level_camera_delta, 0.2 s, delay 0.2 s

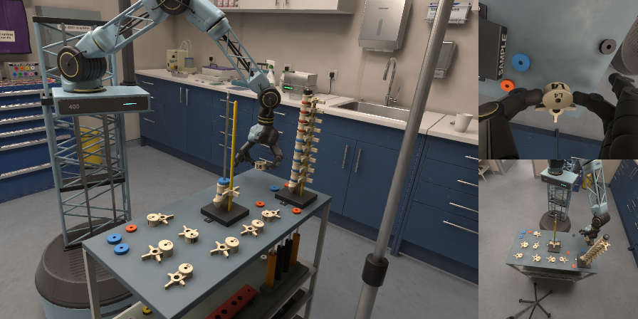R 113 487 1190, -3 100 1, -91 -3 40, 45, tips 0 -36 158, 30 95 176, 0 32 160, -30 95 176. Camera 557, 2 36 93, 100 -6 0

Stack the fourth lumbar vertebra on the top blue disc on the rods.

R487407475500517500485t500504498i500500500m500493497r500501500
